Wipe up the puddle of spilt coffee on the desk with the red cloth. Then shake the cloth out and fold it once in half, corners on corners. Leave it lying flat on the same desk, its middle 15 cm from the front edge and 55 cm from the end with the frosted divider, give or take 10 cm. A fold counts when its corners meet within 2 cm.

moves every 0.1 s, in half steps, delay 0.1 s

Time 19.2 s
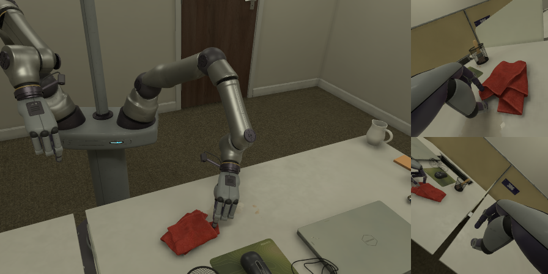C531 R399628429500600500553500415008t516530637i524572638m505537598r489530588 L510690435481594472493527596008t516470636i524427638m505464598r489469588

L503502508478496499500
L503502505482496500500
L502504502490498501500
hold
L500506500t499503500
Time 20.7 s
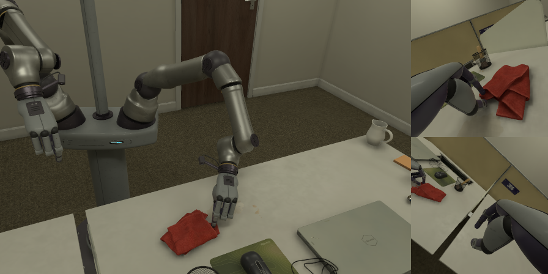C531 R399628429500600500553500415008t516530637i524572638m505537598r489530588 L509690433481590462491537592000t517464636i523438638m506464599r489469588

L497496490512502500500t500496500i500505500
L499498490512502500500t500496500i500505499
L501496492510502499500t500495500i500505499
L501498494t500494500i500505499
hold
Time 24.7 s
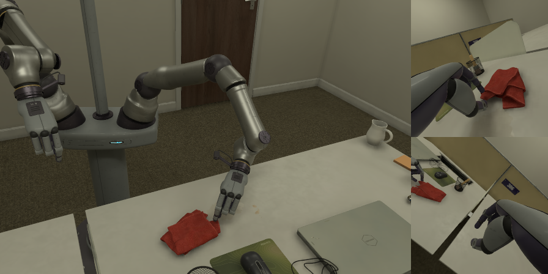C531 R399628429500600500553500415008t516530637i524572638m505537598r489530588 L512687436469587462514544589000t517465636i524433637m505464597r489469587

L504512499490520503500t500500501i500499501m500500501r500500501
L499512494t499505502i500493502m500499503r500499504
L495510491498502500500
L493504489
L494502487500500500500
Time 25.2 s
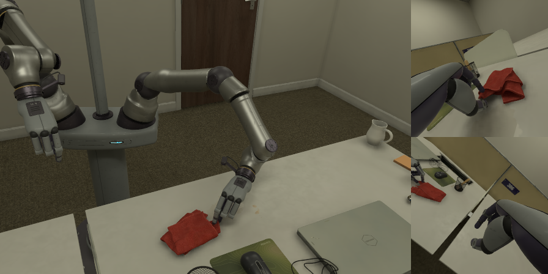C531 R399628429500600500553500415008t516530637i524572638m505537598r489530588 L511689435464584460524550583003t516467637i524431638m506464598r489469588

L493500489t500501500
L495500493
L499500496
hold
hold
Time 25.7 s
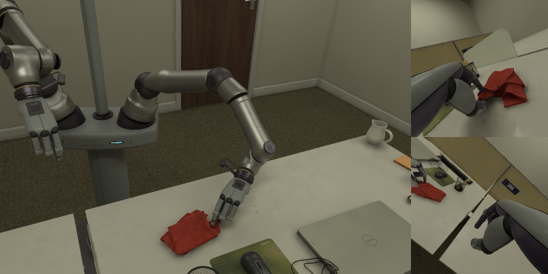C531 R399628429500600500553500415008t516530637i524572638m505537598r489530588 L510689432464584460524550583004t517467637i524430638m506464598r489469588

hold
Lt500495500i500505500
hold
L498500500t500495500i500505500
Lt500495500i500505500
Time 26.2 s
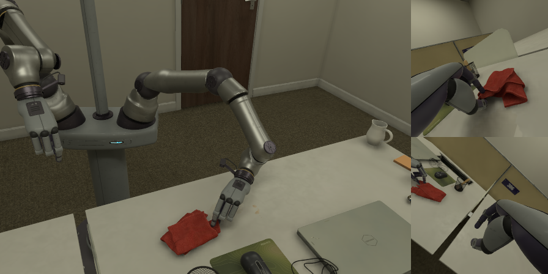C531 R399628429500600500553500415008t516530637i524572638m505537598r489530588 L510689432464584460524550583000t517464637i524435638m505464598r489469588

Lt500495500i500505500
Lt500494500i500505500
Lt499493499i499505500
Lt499493499i499505500
Lt499493499i500506499
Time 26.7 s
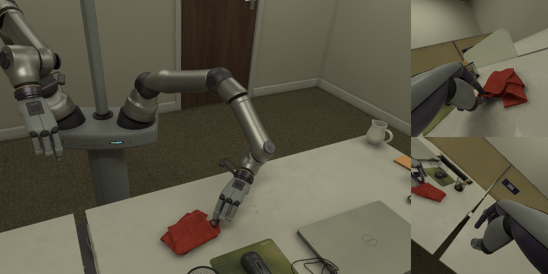C531 R399628429500600500553500415008t516530637i524572638m506537598r489530588 L510689432464584460524550583000t518459638i523442639m505463599r489469588

Lt499493499i500506498
Lt499491499
Lt499493498
Lt500487496i499512496m500502496r500501497
Lt501481493i499518493m500502495r500502495
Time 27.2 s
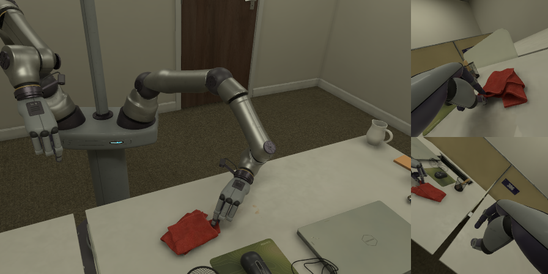C531 R399628429500600500553500415008t516530637i524572638m505537598r489530588 L510689432464584460524550583000t518459638i523443639m506463599r489469588

L500500498t501479492i499519492m500502495
Lt501478492i499519492m500502495r500501495
Lm500502495r500501495
L498498498m500502495r500501495
Lm500502495r500501495
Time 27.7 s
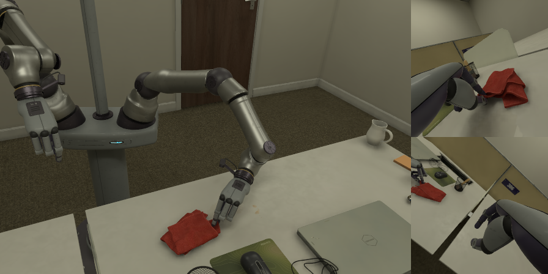C531 R399628429500600500553500415008t516530637i524572638m506537598r489530588 L510689432464584460524550583000t518460638i523445638m505464595r489472579

Lm500502495r500501495
Lm500502495r500501495
Lm500502495r500500495
Lm500502495r500500496
Lm500502495
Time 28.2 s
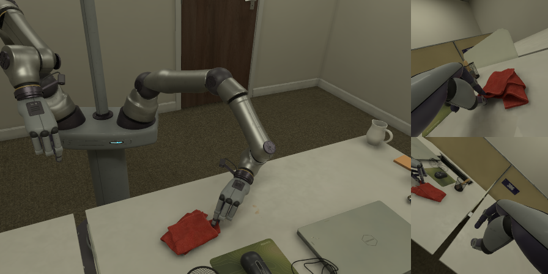C531 R399628429500600500553500415008t516530637i524572638m506537598r489530588 L510689432464584460524550583000t517460638i523445638m506465593r489473572

Lm500502495
Lm500502495
Lm500502495
R509500505497498504500 L500496500m500501495
R524500515495494509500 L500492500m500501495
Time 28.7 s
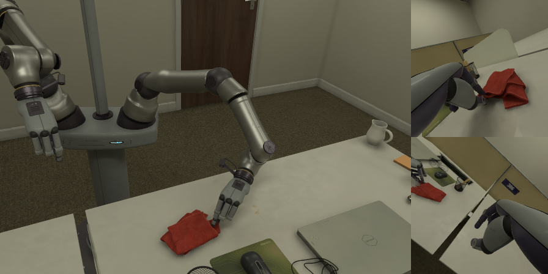C531 R399628429500600500553500415008t516530637i524572638m506537598r489530588 L510689432464584460524550583000t517460638i523445638m506467590r489473571

R541500526490488517500 L500482498502500500500m500501495
R554502534487484524500 L498472498506502499500m500501495
R565502541484482528500 L498458498515504496500m500501495
R567502543482480526500 L499442496525504493500m500501495
R565502545480480526500 L495434493531506492500m500501495
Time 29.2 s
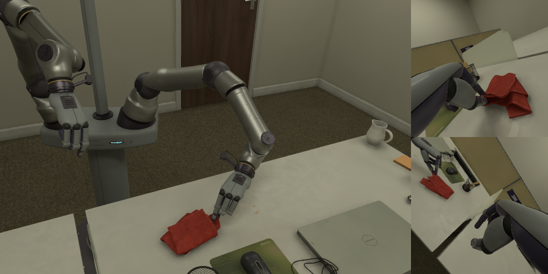C531 R412628437481597487564502423008t516530637i524572638m506537598r489530588 L510681432464588468527543586000t517460638i523445638m506467586r489473571

R563502541479480523500 L493436493533506492500m500501495
R565504543479478521500 L487436494533506492500m500501495
R561504543477478519500 L476440497527506496500
R561504543477476519500 L464446499520508499500m500500496
R561504543477476519500 L451450501516510502500m500500496
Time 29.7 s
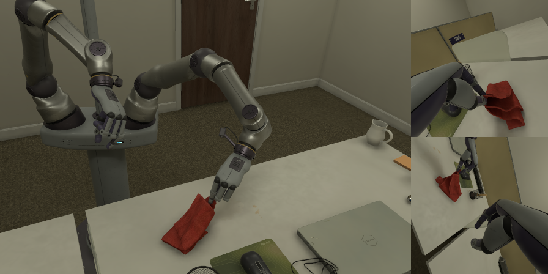C531 R431628449465584459579503439008t516530637i524572638m506537598r489530588 L505663431469595497535514593000t517460638i523445638m505468582r489473571

R559504542476476515500 L443454502516510504500
R557504542476474513500 L441456504516510504500
R555504540478472513500 L441454504514510504500
R557506540478472511500 L441454502513510506500
R555504540477472509500 L441456502513510506500
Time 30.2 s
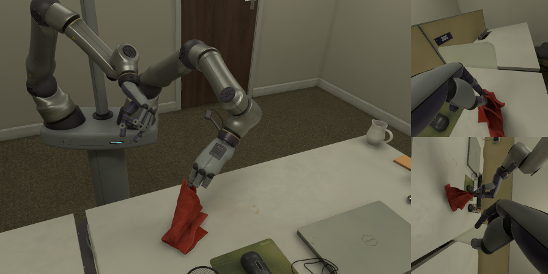C531 R447628459468568434591503459008t516530637i524572638m505537598r489530588 L489650433466593513543503590000t517460638i523445638m505468582r489473571

R553506540477470507500 L441454504514512504500
R551504539479468507500 L441454504514512504500
R549504537481468506500 L441456502513510506500
R546504532483472504500 L447462503511508506500
R537504525485478504500 L457468502510508503500
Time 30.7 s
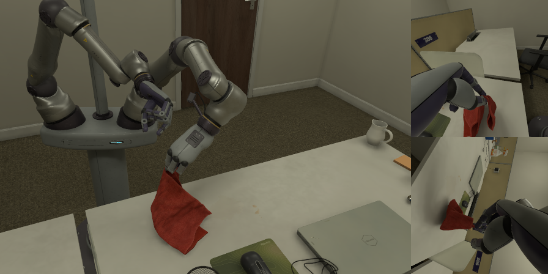C531 R460629468484552416599503484008t516530637i524572638m505537598r489530588 L474639434464590526551495586000t517460638i523445638m505468582r489473571

R524502517490486503500 L474478500
L488492500504502503500
R502500500500498500500
hold
hold
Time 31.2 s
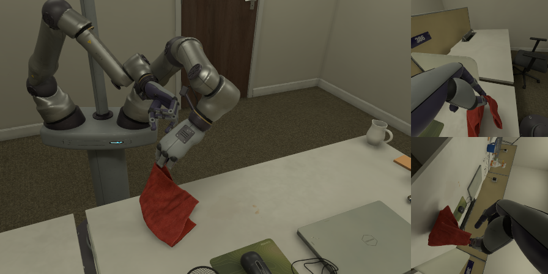C531 R465629471491547412600504492008t516530637i524572638m506537598r489530588 L469635435464588531553492584000t517460638i523445638m506468582r489473571

hold
hold
hold
hold
hold
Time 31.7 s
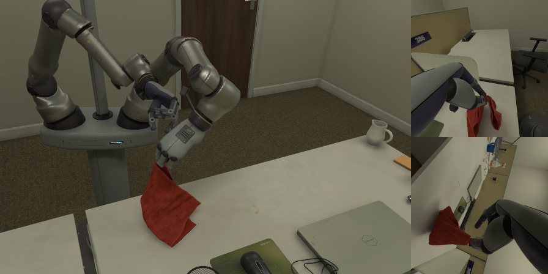C531 R465629471491547412600504492008t516530637i524572638m505537598r489530588 L470635435464588531553492584000t517460638i523445638m505468582r489473571

hold
hold
hold
hold
hold
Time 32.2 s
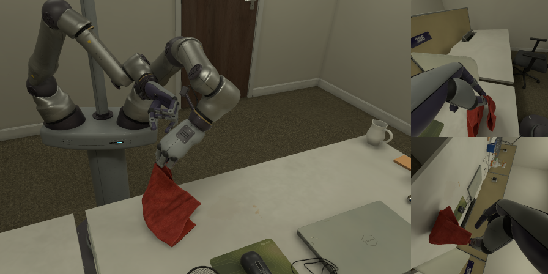C531 R465629471491547412600504492008t516530637i524572638m505537598r489530588 L470635435464588531553492584000t517460638i523445638m505468582r489473571

hold
hold
hold
hold
hold
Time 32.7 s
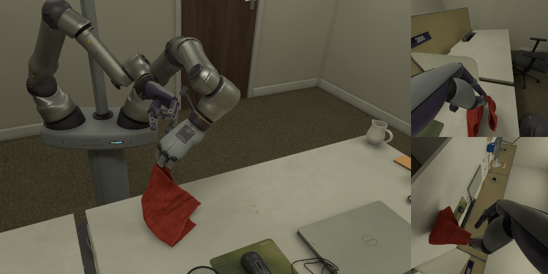C531 R465629471491547412600504492008t516530637i524572638m505537598r489530588 L470635435464588531553492584000t517460638i523445638m505468582r489473571

hold
hold
hold
hold
hold
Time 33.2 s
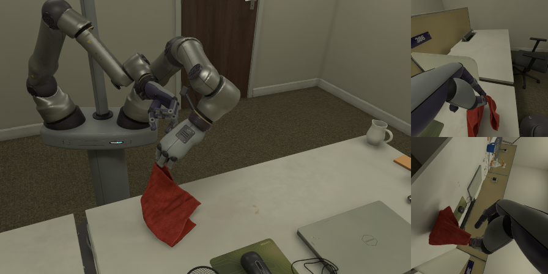C531 R465629471491547412600504492008t516530637i524572638m505537598r489530588 L470635435464588531553492584000t517460638i523445638m506468582r489473571

hold
hold
R508504485
R516510468500504500500
R525518451500506500500
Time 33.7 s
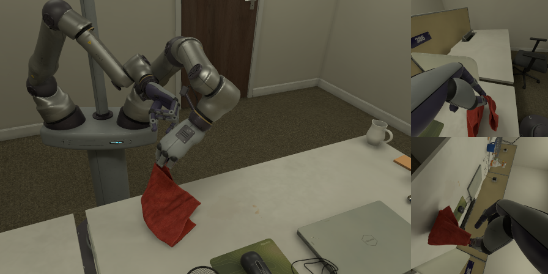C531 R467630467490547412599505491008t516530637i524572638m506537598r489530588 L470635435464588531553492584000t517460638i523445638m505468582r489473571

R530520442500508500500
R526522439500506500500
R520522444498504498500
R509520449
R499518460500500500500
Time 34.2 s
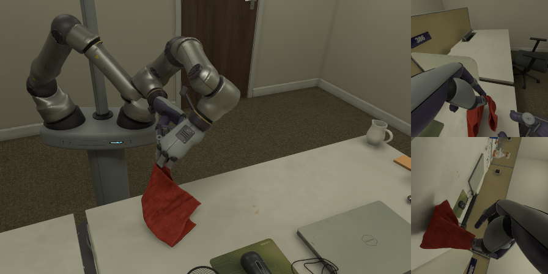C531 R472635453485547413599504486008t516530637i524572638m506537598r489530588 L470635435464588531553492584000t517460638i523445638m505468582r489473571

R496514469
R497512477500500500500
R497508490
R498502498
hold
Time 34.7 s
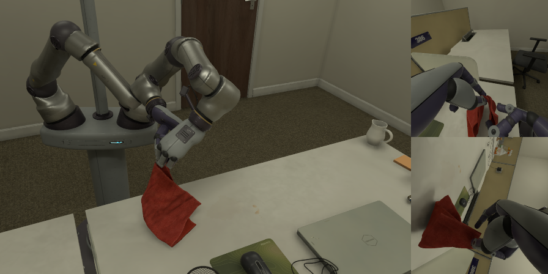C531 R472638447485547413599504486008t516530637i524572638m505537598r489530588 L470635435464588531553492584000t517460638i523445638m506468582r489473571

hold
R502500500t500506500i499496500
R504500499
Rt500506500i499496500
R500500500t500506500i499496500
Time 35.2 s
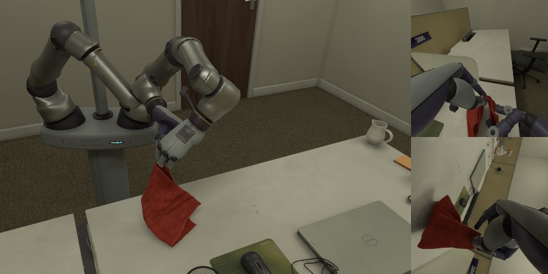C531 R472638447485547413599504486001t516535637i524568638m505537598r489530588 L470635435464588531553492584000t517460638i523445638m506468582r489473571

Ri500496500
Rt500506499i500495500
Rt500507499i500495500
Ri500495500
Ri499495500
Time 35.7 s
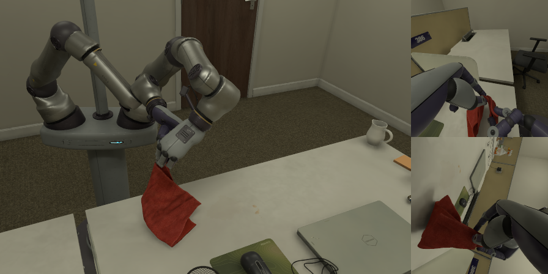C531 R472638447485547413599504486000t517541637i523562638m505537599r489530588 L470635435464588531553492584000t517460638i523445638m505468582r489473571

Rt499506499i500495500
Ri500495500
Rt499506499i500494499
Rt499507499i500494498
Rt499508499
